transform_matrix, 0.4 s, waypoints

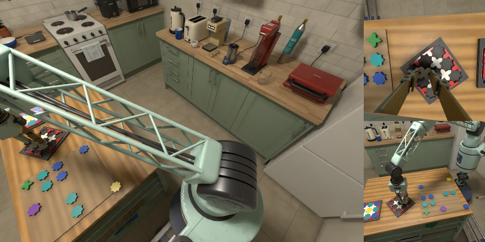R 883 509 58, 0 0 -100, 98 -19 0, 39. Base. Camera 34 160 821, 43 -40 -81, -68 -73 0
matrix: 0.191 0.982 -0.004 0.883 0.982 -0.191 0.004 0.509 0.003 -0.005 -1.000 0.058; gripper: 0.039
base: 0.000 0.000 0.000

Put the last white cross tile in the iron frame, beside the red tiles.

matrix: 0.200 0.980 -0.003 0.883 0.980 -0.200 0.005 0.510 0.004 -0.004 -1.000 0.055; gripper: 0.027
